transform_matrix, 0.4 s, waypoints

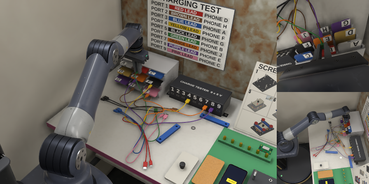R 723 181 108, 11 -1 -99, 1 100 -1, 11. Base. Camera -325 -537 980, 65 44 -62, 55 -83 -2
matrix: -0.994 0.008 0.113 0.723 0.008 1.000 -0.007 0.181 -0.113 -0.006 -0.994 0.108; gripper: 0.011
base: 0.000 0.000 0.000

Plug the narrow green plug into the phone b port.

matrix: -0.990 0.013 0.143 0.723 0.012 1.000 -0.007 0.179 -0.143 -0.005 -0.990 0.107; gripper: 0.000
base: 0.000 0.000 -0.001
